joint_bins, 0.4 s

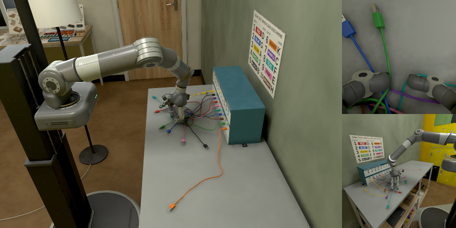R joints 7 73 49 89 147 -73 148, 525 247 19, -25 -7 -97, -38 92 4, 21, tips 0 -23 158, 30 123 159, 0 21 160, -30 124 157. Torso joints 889. Base. Camera 509 -1015 893, 0 83 -55, 100 -4 -5

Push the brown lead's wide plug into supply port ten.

132 118 135 133 137 119 131 27 128 131 128 128 128 128 128 124 128 128 128 128 128 128 128 128
